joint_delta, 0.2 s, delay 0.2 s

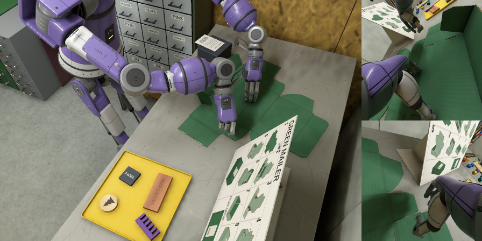R joints 73 4 -67 59 23 -96 101, 570 -47 45, -7 9 -99, 58 -81 -12, 31, tips 16 15 107, 16 78 108, 6 44 74, -10 40 66. L joints 84 37 -97 55 129 -45 -75, 559 191 15, 3 -2 -100, -35 94 -3, 96, tips 15 13 122, 21 -106 124, 4 -106 125, -13 -107 122. Torso joints 506. Base. Camera 799 -704 914, -35 53 -77, 87 50 -5

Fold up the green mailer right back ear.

R487459497382480580496499t500500500i499500499m500500500r500500500 L488487495477499488487493t501494501i500500500m504512503r500500500 T499 B500500500
